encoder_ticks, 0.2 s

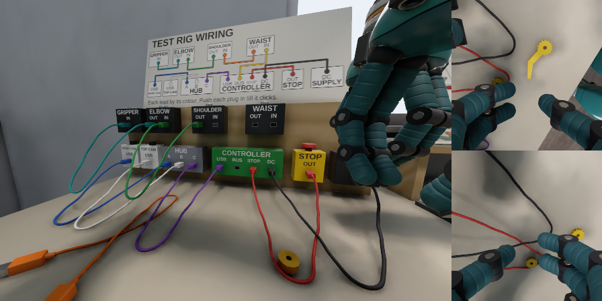R joints 94 78 -46 129 106 -96 -118, 384 -189 139, -4 10 -99, -97 -22 2, 21, tips 0 -20 145, 12 19 147, -12 19 146. L joints 136 16 -77 101 108 -89 117, 292 -129 138, 3 10 -99, -100 -6 -4, 22, tips 0 20 146, 12 -19 146, -12 -18 147. Torso joints 390. Base. Head 0 9. Camera 189 0 172, 99 0 -16, 0 -100 0
3114,2931,1523,3510,3257,952,711,21,0,-20,145,12,19,147,-12,19,146,3591,2233,1171,3198,3272,1030,3379,22,0,20,146,12,-19,146,-12,-18,147,390,0,0,2048,2048,2153

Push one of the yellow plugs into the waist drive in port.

3115,2930,1523,3511,3258,951,713,22,0,-20,145,12,19,147,-12,20,147,3591,2234,1172,3200,3272,1030,3381,21,0,20,146,12,-19,147,-12,-18,147,390,-17,-31,1995,2049,2153
